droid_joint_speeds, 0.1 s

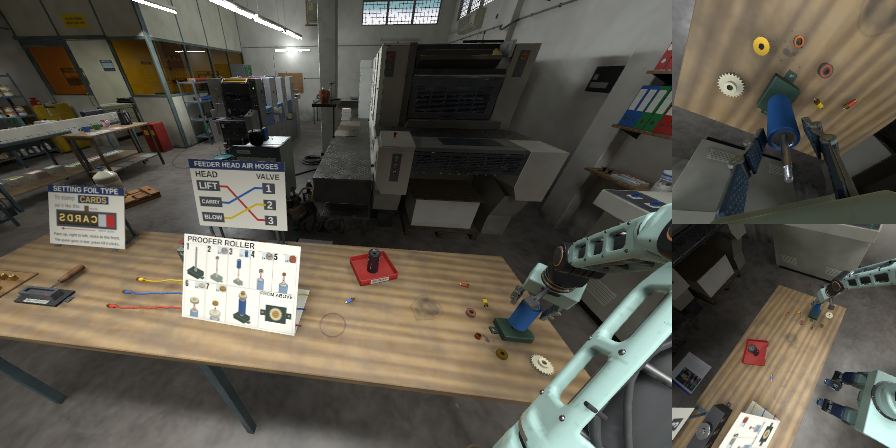R joints 53 35 17 101 -23 24 19, 493 -392 142, 29 -24 -93, 65 76 1, 63. Torso joints 435. Base. Camera 8 145 730, 82 9 -56, 11 -99 0

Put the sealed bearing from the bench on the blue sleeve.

[0.13, -0.26, 0.18, -0.09, 0.17, 0.35, -0.16, 0.54, 0.000, 0.000, 0.000, 0.00]
